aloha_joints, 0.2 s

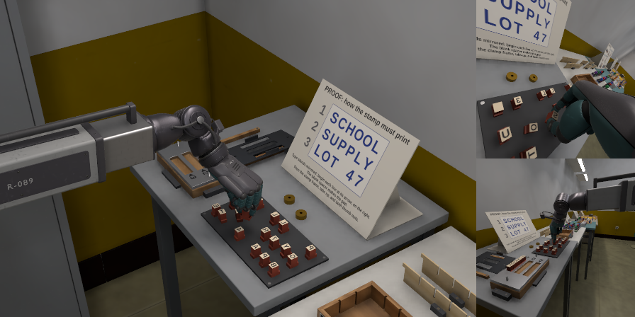R joints -9 84 88 -34 -67 68, 690 20 57, 0 1 -100, 64 -76 -1, 0, tips 15 36 121, 16 62 122, 7 32 74, -8 28 67, -17 30 59. Torso joints 693. Base. Camera 237 -1026 963, 32 76 -56, 91 -41 -4
[-0.166, 1.474, 0.088, -0.587, -1.178, 1.186, 0.00, 0.015, 0.036, 0.121, 0.016, 0.062, 0.122, 0.007, 0.032, 0.074, -0.008, 0.028, 0.067, -0.017, 0.030, 0.059, 0.693, 0.000, 0.000, 0.000]

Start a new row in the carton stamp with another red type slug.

[-0.190, 1.486, 0.120, -0.638, -1.382, 1.467, 0.00, 0.016, 0.047, 0.117, 0.018, 0.052, 0.119, 0.007, 0.032, 0.071, -0.008, 0.028, 0.064, -0.016, 0.031, 0.058, 0.693, 0.000, 0.000, 0.000]
